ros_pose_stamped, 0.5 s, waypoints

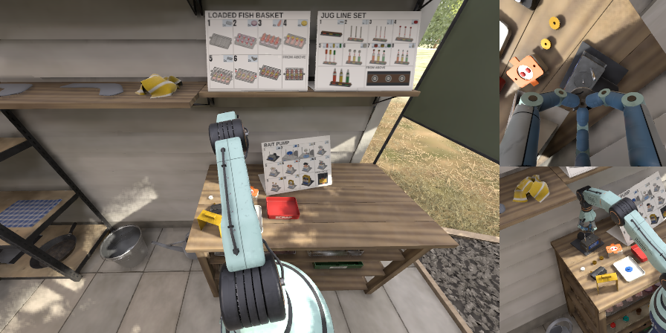R 68 -655 141, 0 0 -100, 22 -98 0, 12, tips 0 -14 132, 12 7 132, -12 7 132. Base. Head -90 38. Camera -26 124 718, 0 -79 -61, -100 0 0
pose: {position: {x: 0.0682, y: -0.6550, z: 0.1414}, orientation: {x: -0.994, y: -0.109, z: -0.002, w: 0.002}}
gripper: {position: 0.0116}
thumb: {thumb_x: 0.0000, thumb_y: -0.0140, thumb_z: 0.1320}
index: {index_x: 0.0117, index_y: 0.0069, index_z: 0.1324}
middle: {middle_x: -0.0119, middle_y: 0.0068, middle_z: 0.1320}
base: {forward: 0.0000, left: 0.0000, turn_left: 0.000}
head: {pan: -1.567, tilt: 0.655}

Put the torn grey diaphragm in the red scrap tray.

pose: {position: {x: 0.0056, y: -0.6019, z: 0.1682}, orientation: {x: -0.992, y: -0.125, z: -0.003, w: 0.004}}
gripper: {position: 0.0000}
thumb: {thumb_x: 0.0000, thumb_y: -0.0120, thumb_z: 0.1309}
index: {index_x: 0.0088, index_y: 0.0051, index_z: 0.1308}
middle: {middle_x: -0.0091, middle_y: 0.0051, middle_z: 0.1299}
base: {forward: -0.0002, left: 0.0000, turn_left: -0.001}
